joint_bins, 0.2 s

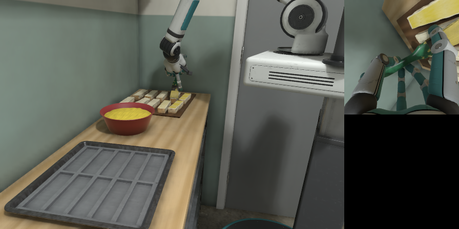R joints 2 43 110 -91 47 55, 623 -206 969, 29 -75 -60, 93 36 0, 18, tips 0 -17 147, 89 -29 145, 11 13 147, -11 14 147, -96 -31 142. Torso joints 764. Base. Camera -25 902 1205, 49 -80 -34, -85 -52 2

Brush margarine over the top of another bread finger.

135 133 121 123 125 126 23 128 128 128 128 128 128 128 128 128 128 128 128 128 128 128 128 128 128 128
